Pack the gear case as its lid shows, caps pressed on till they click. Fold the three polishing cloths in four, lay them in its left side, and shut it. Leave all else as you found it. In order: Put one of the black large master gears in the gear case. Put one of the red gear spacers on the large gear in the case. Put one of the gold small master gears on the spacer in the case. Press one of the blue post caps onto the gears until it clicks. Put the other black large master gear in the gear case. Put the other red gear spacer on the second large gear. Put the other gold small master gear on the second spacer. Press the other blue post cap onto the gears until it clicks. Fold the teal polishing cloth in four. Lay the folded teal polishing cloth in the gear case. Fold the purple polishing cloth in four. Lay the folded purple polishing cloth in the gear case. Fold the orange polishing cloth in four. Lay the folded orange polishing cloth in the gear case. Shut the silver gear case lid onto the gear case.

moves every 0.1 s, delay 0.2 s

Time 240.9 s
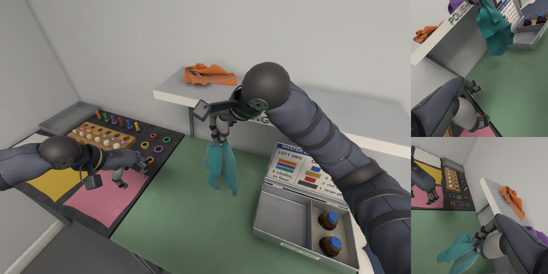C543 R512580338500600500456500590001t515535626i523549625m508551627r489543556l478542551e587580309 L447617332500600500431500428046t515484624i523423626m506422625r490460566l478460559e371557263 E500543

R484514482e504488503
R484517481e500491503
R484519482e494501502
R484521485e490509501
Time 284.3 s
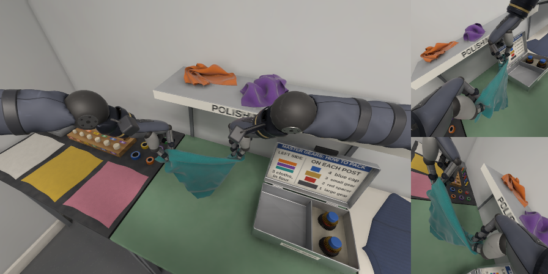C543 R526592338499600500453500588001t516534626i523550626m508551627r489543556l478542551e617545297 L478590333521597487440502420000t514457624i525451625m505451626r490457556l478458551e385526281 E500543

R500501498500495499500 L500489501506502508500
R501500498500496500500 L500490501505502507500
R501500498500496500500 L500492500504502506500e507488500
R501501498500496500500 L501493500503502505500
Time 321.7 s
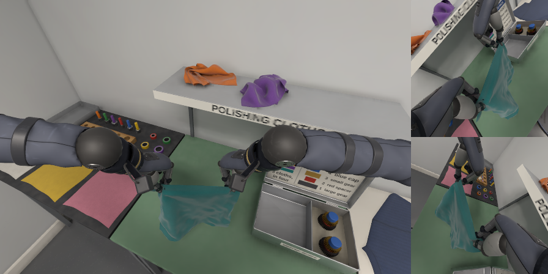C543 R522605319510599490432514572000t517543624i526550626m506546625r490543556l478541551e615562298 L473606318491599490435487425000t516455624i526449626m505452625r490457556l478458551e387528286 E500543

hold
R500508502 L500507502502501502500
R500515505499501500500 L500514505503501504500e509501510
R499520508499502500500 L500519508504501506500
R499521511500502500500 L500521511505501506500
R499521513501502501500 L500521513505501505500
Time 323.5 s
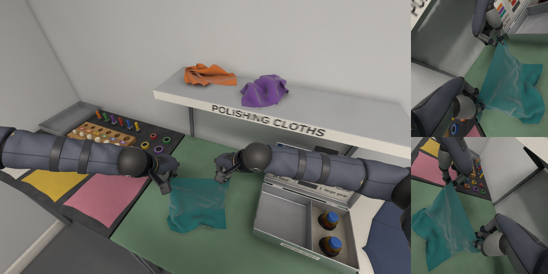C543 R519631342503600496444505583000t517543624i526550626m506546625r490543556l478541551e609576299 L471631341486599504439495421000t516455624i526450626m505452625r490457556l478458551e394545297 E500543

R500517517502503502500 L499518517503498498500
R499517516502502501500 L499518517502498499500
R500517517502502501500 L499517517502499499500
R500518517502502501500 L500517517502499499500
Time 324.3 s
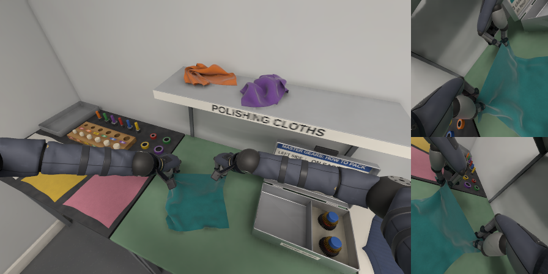C543 R519648358498600502451497587000t517543624i526550626m506546625r490543556l478541551e603585299 L471648357490599510442502418000t516455624i526450626m505452625r490457556l478458551e399557301 E500543

R500517517502502501500 L499517517502499498500
R500516518502502501500e489506503 L499516518502499499500
R501516519503502501500e489505504 L500516519502499499500
R501514519503502501500 L500514520503499499500
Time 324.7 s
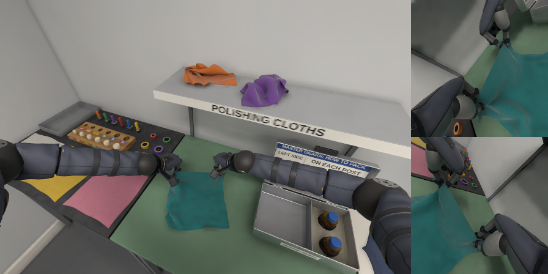C543 R518655365497600504454495588000t517543624i526550626m506546625r490543556l478541551e598589300 L470654364492599512443505418000t516455624i526450626m505452625r490457556l478458551e403563303 E500543

R500513519502501501500 L500513520503500498500
R500511521503501501500 L499511520502500498500
R500509521503500501500 L499509520502500498500
R500508520503500501500 L500508520503500499500
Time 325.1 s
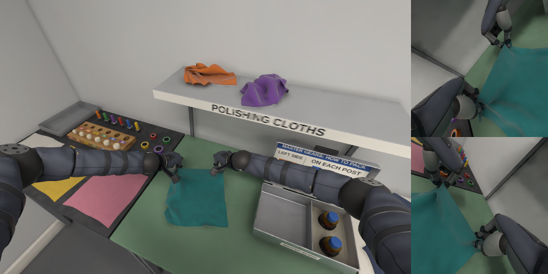C543 R518661375496600508456491589000t517543624i526550626m506545625r490543556l478541551e593590302 L470661374494599515444509417000t516455624i526450626m505452625r490457556l478458551e408569305 E500543

R500506518 L500506519503500499500
R500504515502500501500 L500504515
R500502513502500501500 L499503512501500499500
R500501507 L500501507
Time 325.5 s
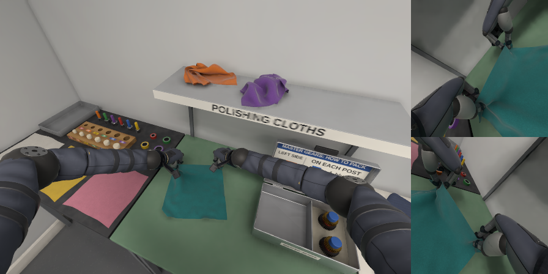C543 R518665383495599511456488589000t517543624i526550626m506545625r490543556l478541551e586592304 L470665382496598518444513418000t516455624i526450626m505452625r490457556l478458551e413572307 E500543

hold
L500499500
hold
hold
hold
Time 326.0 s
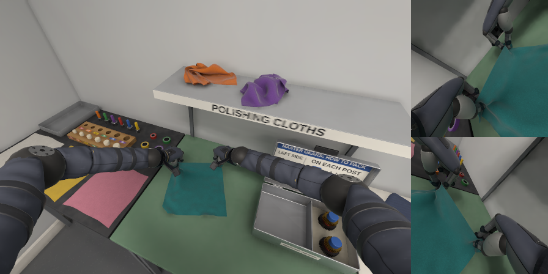C543 R518665386494599512456486589000t517542624i526550626m506545624r490543556l478541551e584592305 L470665385496598519445514418000t516455624i526450626m505452625r490457556l478458551e416573308 E500543

R500496494 L500495495
R500491488 L499490490500499499500
R501487484 L499487486e484493494
R500486482 L500487483500499499500
R501487482 L500487483499499499500
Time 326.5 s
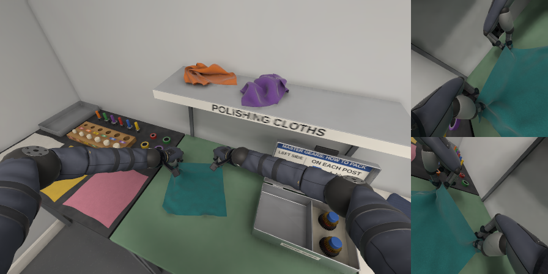C543 R518663383494599512456486589000t517542624i526550626m506545624r490543556l478541551e587592303 L470663383497598519445514418000t516455624i526450626m505452625r490457556l478458551e413572306 E500543

R501488482 L499488483499499498500
R500488482501501501500e514498494 L499487483
R500487481501502501500 L499487482500499498500
R500487480501502501500 L500486482500499498500
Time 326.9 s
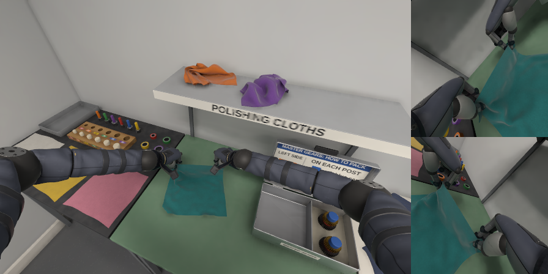C543 R518658377494599513456486589000t517543624i526550626m506545624r490543556l478541551e594592301 L470658377498598518446514417000t516455624i526450626m505452625r490457556l478458551e406570304 E500543

R500488480501502501500 L500488481500499498500
R500491480501503500500 L500491482500499497500
R501495480501503500500 L499496481500499497500
R500500479502502501500 L499500481501498498500e489506489
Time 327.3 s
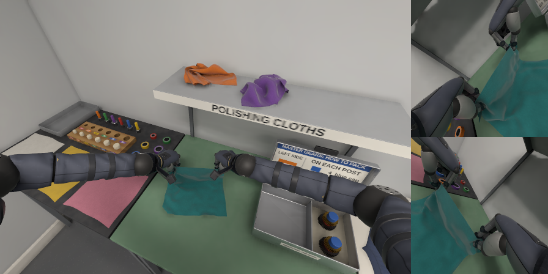C543 R518652367493599515459483590000t517542624i526550626m506545624r490543556l478541551e600592297 L470652368501598519448516416000t516455624i526450626m505452625r490457556l478458551e399569299 E500543

R500504478502502501500 L499503480501498498500e491509489
R500506478502502501500 L499506480501498497500e490511487
R500508479502502501500 L499508481501498497500
R500511480502502500500 L500510482501499498500
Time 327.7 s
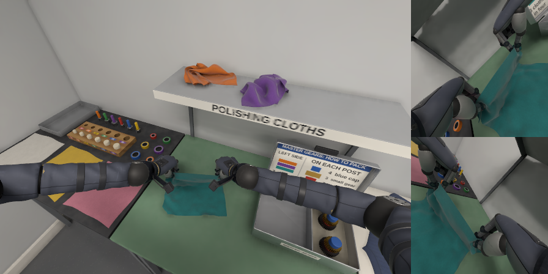C543 R519651359493598517463481591000t517542624i526550626m506545624r490543556l478541551e603595292 L470651360503598520451519415000t516456624i526450626m505452625r490457556l478458551e394572294 E500543

R500512481502502500500 L500512483501499498500
R500514482502502501500e502509489 L499515484501498498500
R500516483e501509489 L500516484501498498500
R501517484501501501500e500511488 L500516485501499498500
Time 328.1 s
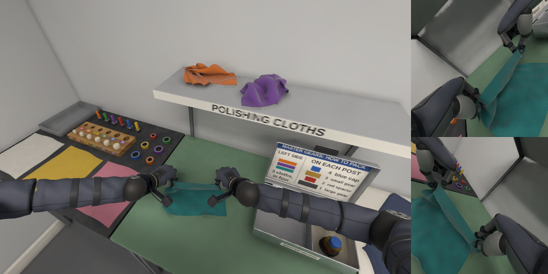C543 R519656349493597521466478591000t517542624i526550626m506545624r490543556l478541551e605600286 L470656351506597522454522414000t516456624i526450626m505453625r490457556l478458551e391578288 E500543

R500516484501502501500 L499515486501499498500
R500516484501502500500 L499516485501499498500
R500515484501501500500 L499515486500499498500
R500514486501501500500 L499514487
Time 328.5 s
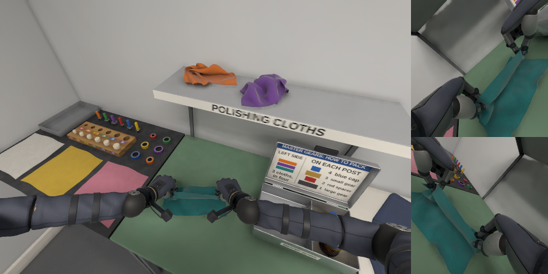C543 R519663342492597523469475592000t517542624i526550626m506545624r490543556l478541551e605605281 L470663345509597523457525413000t516455624i526450626m505453625r490457556l478458551e390584283 E500543

R501512488 L500511489500499499500
R501509490500501500500 L500509491
R500507492500501500500 L500507492500499499500
R500504496
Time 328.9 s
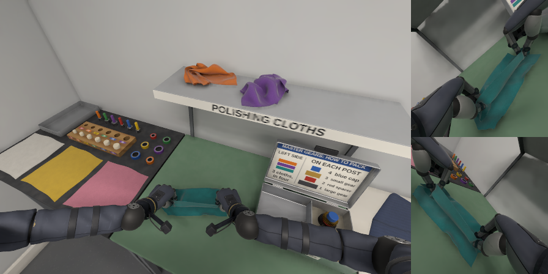C543 R519668337492597525470474592000t517542624i526550626m506545624r490543556l478541551e605609276 L470668340510597523458525413000t516455624i526450626m505453625r490457556l478458551e389589279 E500543

L500501499
hold
L500500500
hold
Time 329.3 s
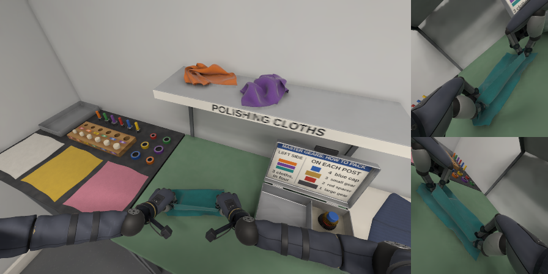C543 R519671334492597525471474592000t517542624i526550626m506545624r490543556l478541551e605610275 L470671337511597524460526412000t516455624i526449626m505453625r490457556l478458551e389591277 E500543

Rt501525488i494487494m499491494r500500501 L499500501t502478489i494514494m500510494
R500500501t499505497i499503500m500508500r500498502l501499503 L499500503t500497497i499498500m501493499r500501502l501502502
R500500503t498476501i499526502m501528502r500498506l501498507 L500500505t499526502i501477502m502473502r500502506l501503505
R500499503t497462500i498537500m501539502r500498509l500499505 L501499504t499540501i501463500m502460501r500502509l500501505
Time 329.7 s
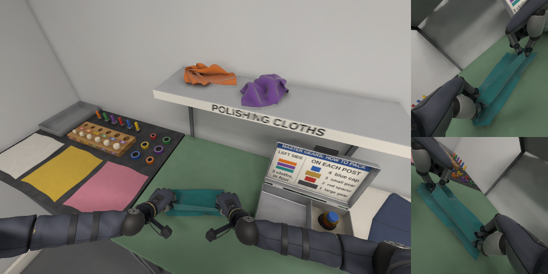C543 R519671334492597525471474592000t517542624i526550626m506545624r490543556l478541551e605610275 L470671337511597524460526412000t516455624i526449626m505453625r490457556l478458551e389591277 E500543

R500499502t498461500i498529499m500532500l500499503 L501499503t499539501i498468499m501467500l500501504
R500499500t499479499i498518498m500520499l500500502 L500499500t500521499i497481498r500500504
R500499498t500493499m500508499r500500502 L500498498t500507499r500500502l500500502
R500498496l500500502 L500498497t500501500i499498499l500500502
